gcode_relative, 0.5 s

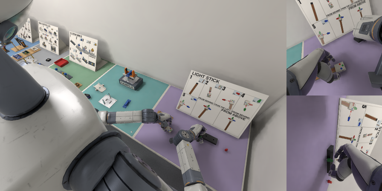R 543 -315 29, 34 -71 -62, 90 43 0, 12, tips 18 27 106, 18 66 107, 6 43 74, -10 40 66, -21 39 59. L 466 -110 28, 0 -33 -94, -100 2 0, 28, tips 15 -17 124, 15 -77 126, 6 -44 74, -10 -40 66, -21 -38 60. Base. Camera 83 -269 810, 48 45 -76, 64 -76 -5

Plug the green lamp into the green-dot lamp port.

T1 G91 G1 X0.1 Y-1.0 Z-10.3 A0.0 B0.0 C0.0 S12.4
T2 G91 G1 X0.0 Y-0.3 Z-11.4 A0.1 B0.1 C-0.6 S27.5
